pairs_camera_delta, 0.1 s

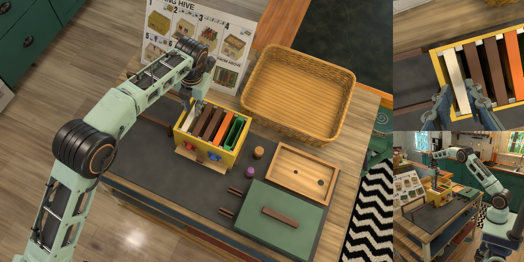R -13 -75 1063, 0 42 91, 90 39 -19, 25. Base. Camera 1131, 0 -42 -91

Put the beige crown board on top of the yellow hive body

position x=+0 y=-1 z=-3 rotation rx=-0.1 ry=+0.0 rz=+0.1 grip=-1 | base forward=+0 left=+0 turn_left=+0.0
